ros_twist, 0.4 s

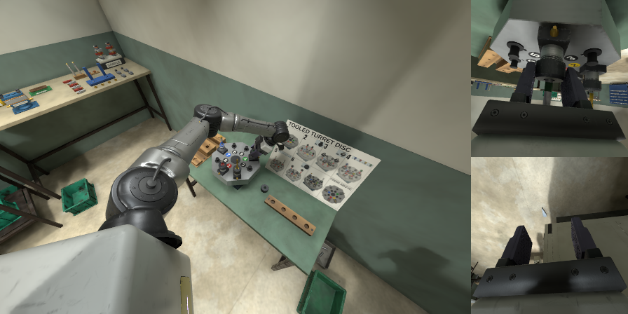R 322 -411 401, 0 0 -100, 62 -79 0, 61. L 411 564 148, -54 20 -82, -34 -94 0, 40. Base. Head 75 52. Camera 179 73 770, 16 60 -78, 97 -25 0

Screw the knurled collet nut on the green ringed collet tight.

right_twist: {linear: {x: 0.000, y: 0.000, z: 0.000}, angular: {x: 0.00, y: 0.00, z: 0.00}}
right_gripper: {position: 0.061}
left_twist: {linear: {x: -0.003, y: -0.005, z: -0.001}, angular: {x: 0.02, y: -0.01, z: -2.06}}
left_gripper: {position: 0.031}
cmd_vel: {linear: {x: 0.000, y: 0.000}, angular: {z: 0.000}}
head: {pan: 0.00, tilt: 0.00}
